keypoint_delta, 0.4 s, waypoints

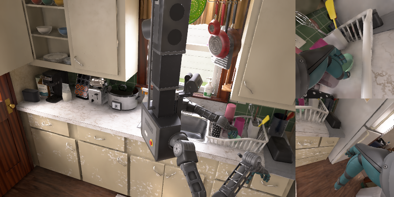R 670 990 934, 0 100 0, 94 0 34, 96, tips 15 -12 123, 21 106 124, 4 106 125, -13 107 122. L 754 1113 1506, 16 99 7, -91 17 -37, 34, tips 15 -24 124, 21 -72 125, 4 -73 126, -12 -75 122. Base. Camera 1176, 2 46 89, 100 -4 0

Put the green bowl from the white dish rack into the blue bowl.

R500500500 L500522500495502498506500503t500504500i500498500m500499500r500501500 B500500500
